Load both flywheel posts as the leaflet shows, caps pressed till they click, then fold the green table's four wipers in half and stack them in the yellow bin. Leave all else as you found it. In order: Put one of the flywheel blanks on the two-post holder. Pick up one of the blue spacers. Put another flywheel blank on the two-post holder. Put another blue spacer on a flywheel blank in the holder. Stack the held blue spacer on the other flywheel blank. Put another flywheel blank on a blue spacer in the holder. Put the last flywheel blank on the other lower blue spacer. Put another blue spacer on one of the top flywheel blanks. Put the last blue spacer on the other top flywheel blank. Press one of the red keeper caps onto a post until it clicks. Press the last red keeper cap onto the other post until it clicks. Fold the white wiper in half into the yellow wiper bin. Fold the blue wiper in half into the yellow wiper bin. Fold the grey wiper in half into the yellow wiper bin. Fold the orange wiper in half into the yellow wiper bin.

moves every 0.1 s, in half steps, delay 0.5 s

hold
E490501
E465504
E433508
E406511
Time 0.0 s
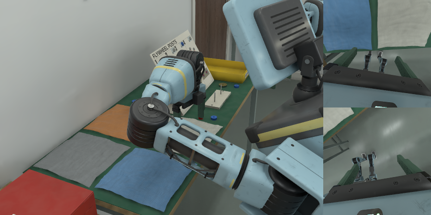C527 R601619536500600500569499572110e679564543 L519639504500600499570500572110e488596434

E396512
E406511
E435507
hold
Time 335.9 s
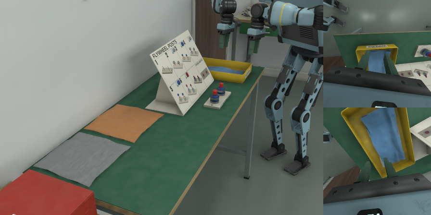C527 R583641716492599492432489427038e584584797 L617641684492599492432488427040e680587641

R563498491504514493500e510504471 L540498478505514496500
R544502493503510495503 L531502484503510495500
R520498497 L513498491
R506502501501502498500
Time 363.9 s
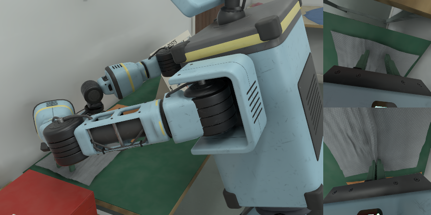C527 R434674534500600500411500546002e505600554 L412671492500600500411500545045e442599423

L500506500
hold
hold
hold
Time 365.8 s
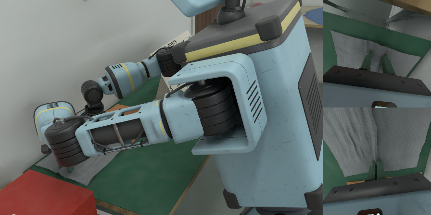C527 R434674534500600500411500546002e505600554 L412674492500600500411500545028e442600424

hold
L499504498500500500494
hold
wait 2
L499506498500500500495
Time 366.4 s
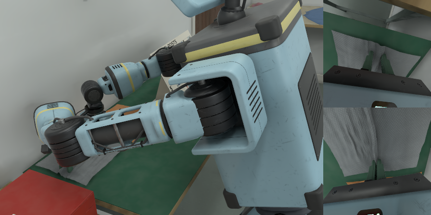C527 R434674534500600500411500546002e505600554 L412674492500600500411500545023e442600424

hold
hold
hold
L500504500500500500496
hold
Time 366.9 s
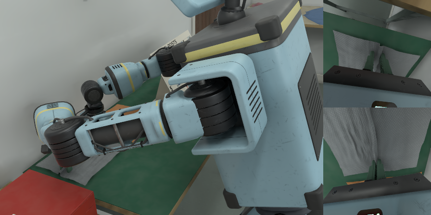C527 R434674534500600500411500546002e505600554 L412674492500600500411500545018e442600424

L497506499500500500497
hold
L499504498498500501497
hold
L499506498500500500500
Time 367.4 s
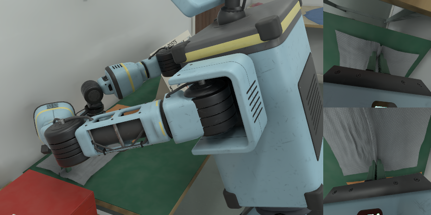C527 R434674534500600500411500546002e505600554 L412674492500600500411500546008e442600424

L499506498500500500504
hold
hold
hold
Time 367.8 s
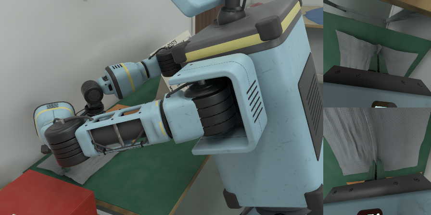C527 R434674534500600500411500546002e505600554 L412674492500600500411500546002e442600424

hold
R500498500 L499498498
R500490500 L499490498
R500476500502498499500 L500478500
R500466500 L500470500
R501460502 L500464500
R503458501 L502460499
R502450499 L502450499500500500500
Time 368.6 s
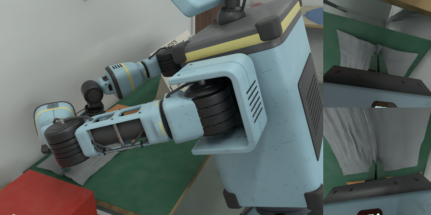C527 R434674534500600500411500546002e505600554 L412673492500600500411500546002e442600424

R502442499501500502500 L502442499501500502500
R503438498502500503500e503464522 L503438498502500503500
R504438499502500503500e503462519 L503438498
R503440498e503466515 L503438501501500502500
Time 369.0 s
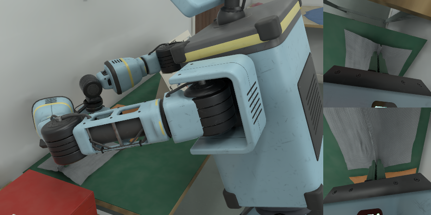C527 R434667534500600501411500545002e505597556 L412667492499600500411499546002e441597422

R504442499501500502500 L504440499502500503500
R518450498502500503500 L517450496501500504500
R530454495504500507500 L530454495502500506500
R546466494504500507500 L546464494503500505500e499478472
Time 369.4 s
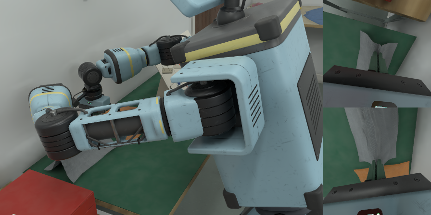C527 R434657534499600501411499545002e505590560 L412657492498600501411498546002e440591419

R556472494503502508500 L555472493504500507500
R561476494503502508500 L559474492504500507500
R562478493503500505500 L561478491503502505500
R559474492503500505500 L559474492503502508500
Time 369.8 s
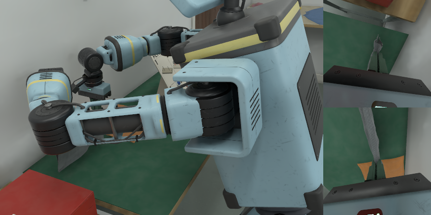C527 R436642534496600503411495545002e507583565 L414642492495600502411495546002e438586416

R559474492504500507500 L561474491503500508500
R559474492504500507500 L561474491504500507500
R559474492504500507500e525482527 L559474492504500507500
R559476492504500507500e524480525 L559476492503500508500
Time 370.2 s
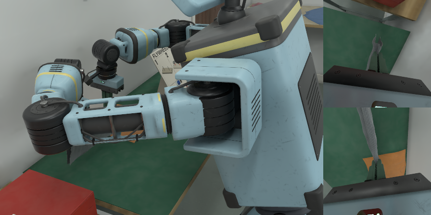C527 R447635532490599506412488546002e513580575 L426635490490599505412489545002e438582410

R558476493504500507500 L558476493502500506500
R549480494503500505500 L547480495503500505500
R533486495502500503500 L533486495
R515494497 L517494496
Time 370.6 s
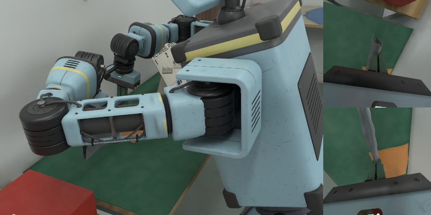C527 R461629530484598509413482545002e519578582 L439629488484598508413482545002e438580407

R504498499 L504498499500500500500
hold
hold
hold
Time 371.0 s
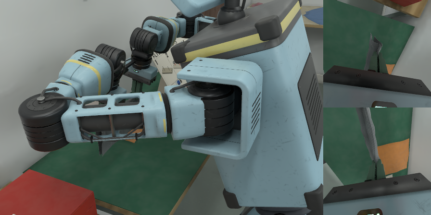C527 R473624528479597511414476544002e524574587 L451624486479597511414476545002e438577408

hold
hold
hold
hold
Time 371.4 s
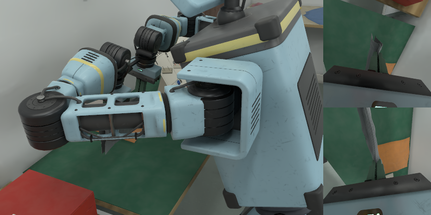C527 R476623528479597512414476545002e525574587 L453623486479597511414476545002e438577408

hold
hold
hold
hold
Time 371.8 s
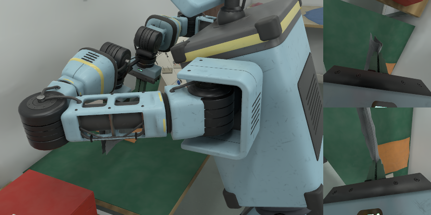C527 R475623528479597512414476544002e525574587 L453623486479597511414476545002e438577408

hold
hold
hold
hold
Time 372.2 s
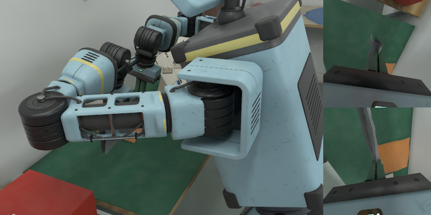C527 R475623528479597512414476544002e525574587 L453623486479597511414476545002e438577408

hold
hold
hold
hold
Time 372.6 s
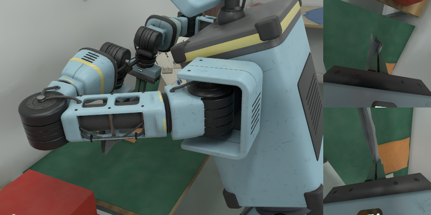C527 R475623528479597512414476544002e524574587 L453623486479597511414476545002e438577408

hold
hold
hold
hold
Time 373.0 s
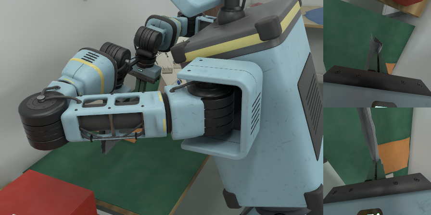C527 R475623528479597512414476544002e524574587 L453623486479597511414476545002e438577408

hold
B499498501
B498497502
B497496502
B497494502
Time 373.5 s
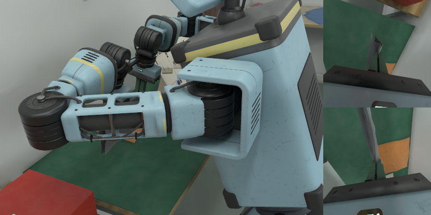C527 R475623528479597512414476544002e524574587 L453623486479597511414476545002e438577408

B496493503
B496492504
B495491505
B494490505
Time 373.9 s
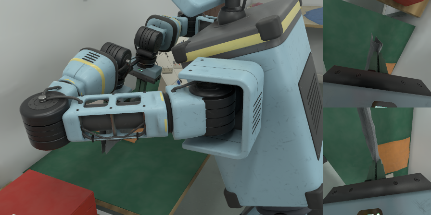C527 R476623528479597512414476544002e525574588 L454623486479597511414476544002e439577408

B493489506
B493487506
B492486507
B492485507
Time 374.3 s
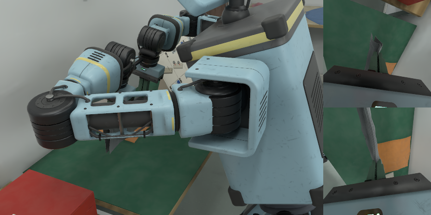C527 R478623529479597511413476543002e526574589 L457623487478597511413476544002e442577409

B491484508
B490483508
B490482509
B489481510
